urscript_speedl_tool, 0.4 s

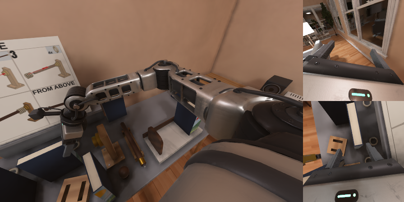R -321 379 202, -48 85 -24, -56 -9 82, 74. L -560 210 -386, -99 7 -12, -8 43 90, 110. Base. Head -40 40. Camera 1353, 0 64 76, 100 0 0

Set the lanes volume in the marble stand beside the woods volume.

speedl(in_tool([0.000, 0.001, 0.109, 0.00, 0.00, 0.00]), a=5) # right
rq_move(84) # right
speedl(in_tool([0.000, 0.000, 0.000, 0.00, 0.00, 0.00]), a=5) # left
rq_move(0) # left
set_base([0.000, 0.000, 0.000])
set_head([0.00, 0.00])
